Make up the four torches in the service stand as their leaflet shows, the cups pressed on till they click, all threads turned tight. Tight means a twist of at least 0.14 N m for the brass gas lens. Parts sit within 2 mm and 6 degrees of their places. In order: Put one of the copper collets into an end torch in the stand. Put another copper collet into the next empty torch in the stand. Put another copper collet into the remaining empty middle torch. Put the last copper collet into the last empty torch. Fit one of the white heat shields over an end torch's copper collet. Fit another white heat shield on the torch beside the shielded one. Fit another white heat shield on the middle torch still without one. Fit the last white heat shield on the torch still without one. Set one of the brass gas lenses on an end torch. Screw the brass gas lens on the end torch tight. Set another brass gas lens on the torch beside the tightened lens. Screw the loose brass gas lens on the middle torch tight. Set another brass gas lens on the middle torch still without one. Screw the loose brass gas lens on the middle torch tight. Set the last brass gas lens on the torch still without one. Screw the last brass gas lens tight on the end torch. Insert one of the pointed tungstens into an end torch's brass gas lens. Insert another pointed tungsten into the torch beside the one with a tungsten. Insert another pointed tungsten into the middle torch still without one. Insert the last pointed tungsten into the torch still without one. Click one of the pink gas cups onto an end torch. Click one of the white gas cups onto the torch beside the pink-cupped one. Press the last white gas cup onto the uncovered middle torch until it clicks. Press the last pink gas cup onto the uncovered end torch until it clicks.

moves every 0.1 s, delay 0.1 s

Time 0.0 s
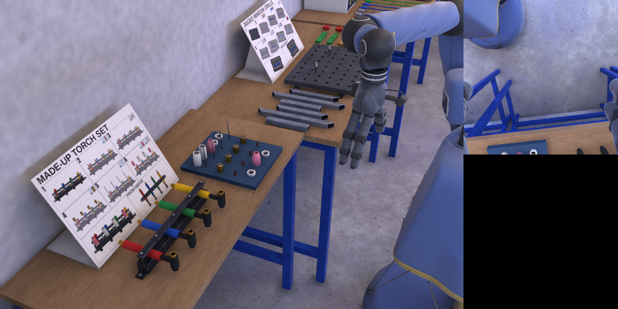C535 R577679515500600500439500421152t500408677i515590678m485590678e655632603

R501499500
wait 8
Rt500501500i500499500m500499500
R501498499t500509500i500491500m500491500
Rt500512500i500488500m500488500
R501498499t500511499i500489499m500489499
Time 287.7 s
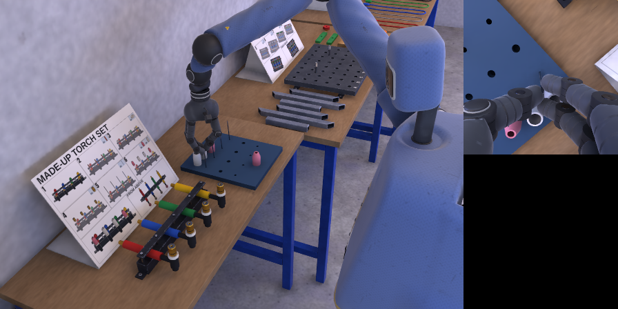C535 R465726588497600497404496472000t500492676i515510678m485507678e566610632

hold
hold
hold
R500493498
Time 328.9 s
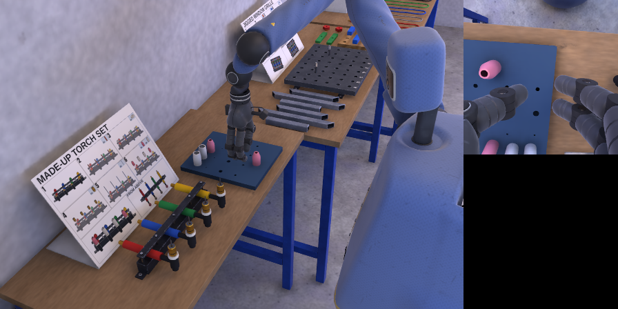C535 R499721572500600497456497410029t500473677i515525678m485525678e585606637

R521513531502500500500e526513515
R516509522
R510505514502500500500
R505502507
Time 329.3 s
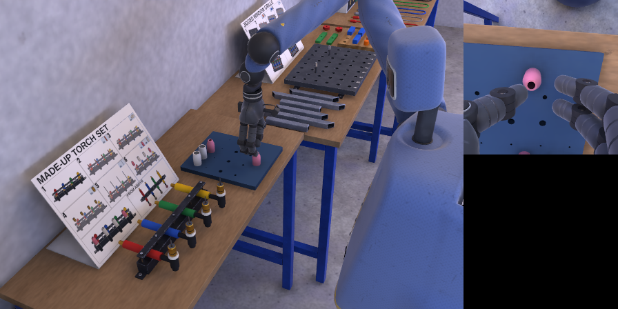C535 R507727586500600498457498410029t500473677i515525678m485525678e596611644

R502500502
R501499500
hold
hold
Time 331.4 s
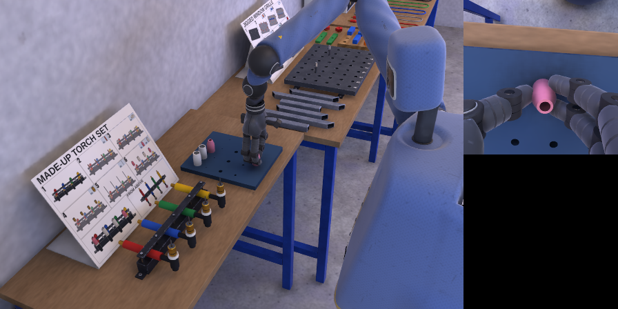C535 R508739589500600500456500410014t500481676i515518677m485518678e594617647

R500485499
R500476498
R498468495
R494460489e503479487
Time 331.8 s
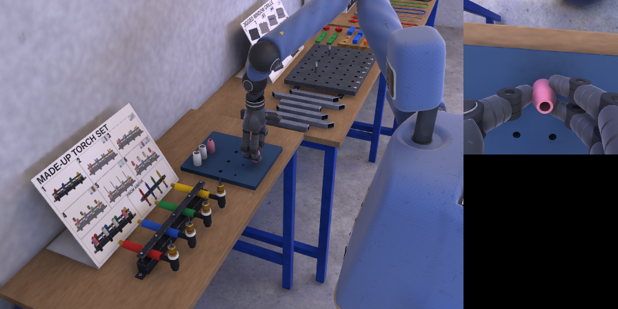C535 R508733588500600500456499410014t500481676i515518677m485518678e596615646

R490456481e498474482
R485458471
R481466464
R477476459e470483479
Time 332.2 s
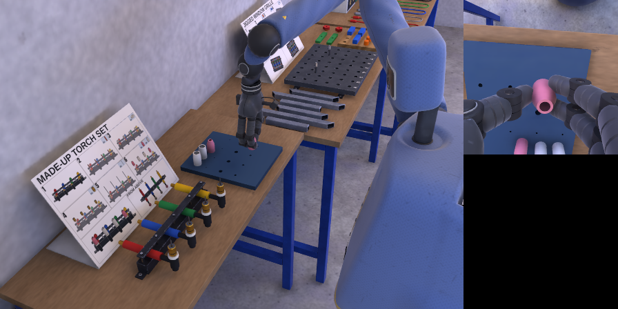C535 R505716581499600500456500410014t500481676i515518677m485518678e594604638

R475485456e465486478
R475491453499500499500e462489478
R475493452e462492478
R475494452e462494477
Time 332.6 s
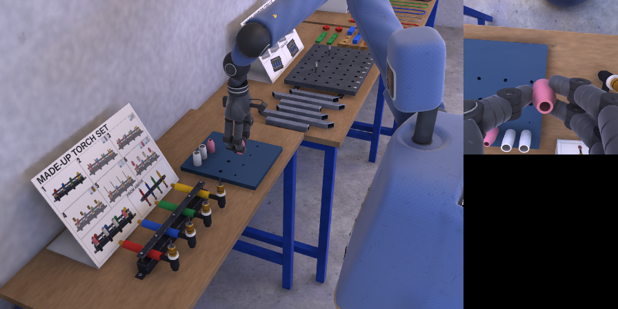C535 R495709563500600500456500410014t500481676i515518677m485518678e580597627

R475494452499500501500e463496477
R474494452e464496476
R475495452e464497473
R475495452e465498472
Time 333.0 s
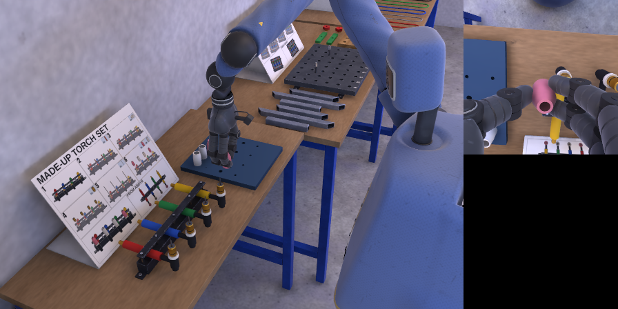C535 R486707545501600500456500410014t500481676i515518677m485518678e563593615

R474494452e466498471
R474494452499501500500e467498470
R475495452e468500469
R475494452499500501500e469501468
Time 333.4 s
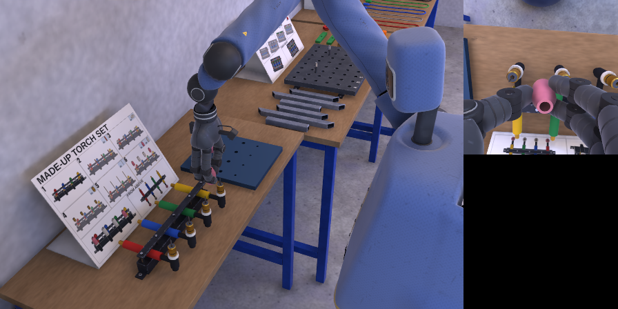C535 R474705522501600499456500410014t500481676i515518677m485518678e548591600

R475494453e471501466
R475494453e471501464
R475495452e472502462
R475495452e474503461
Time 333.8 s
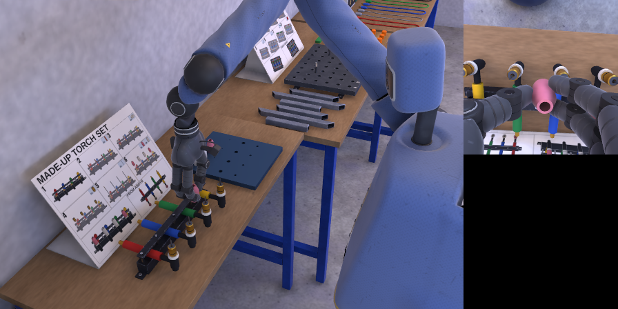C535 R465703504501600499456499410014t500481676i515518677m485518678e535591584

R475496453e475504461
R477498456499501501500e477506464
R480503461e479508469
R488511477e483510483
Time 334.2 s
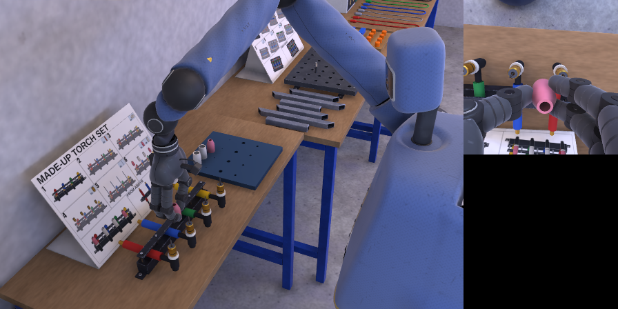C535 R454702484501600498455499410014t500481676i515518677m485518678e525591565

R496516491e488511497
R500514499
R501509500
R501503500
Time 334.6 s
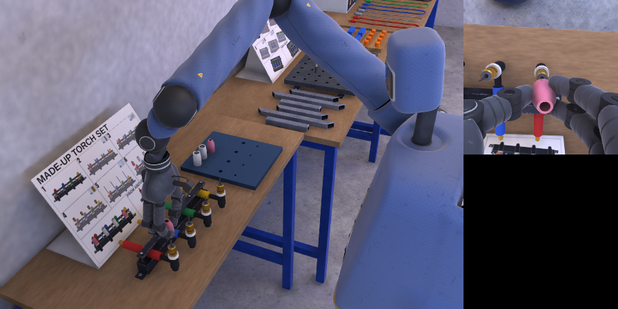C535 R450708476501600498455498411014t500481676i515518677m485518678e520595561

R501501499
hold
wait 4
R501500500
hold
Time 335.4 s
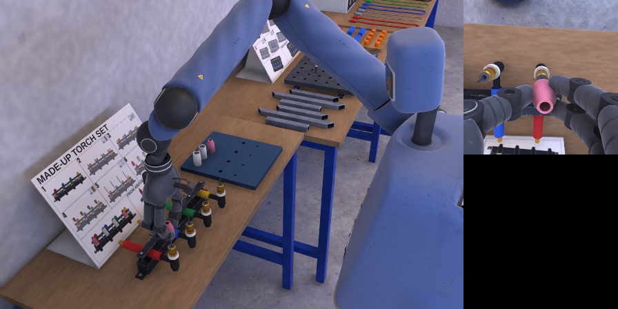C535 R450709476500600498455498411014t500481676i515518677m485518678e519596561

hold
Rm500481492
hold
R501500499
R502508499499500500500
R502516498498500501500
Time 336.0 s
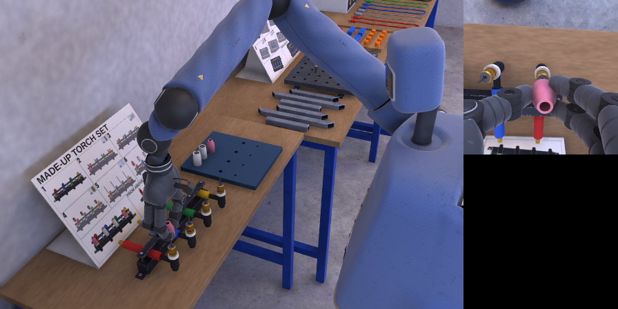C535 R450710476500600497455498411014t500481676i515518677m485518678e519596562

R501519499
R501516499
R501513498
R501512498e496505500
